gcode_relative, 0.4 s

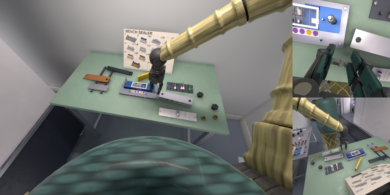R 608 -91 117, -1 -1 -100, -37 -93 1, 37. Base. Head -3 54. Camera 124 -4 694, 59 -3 -81, -5 -100 0

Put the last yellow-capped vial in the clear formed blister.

G91 G1 X33.8 Y24.3 Z7.9 A0.0 B-0.1 C-29.3 S31.4
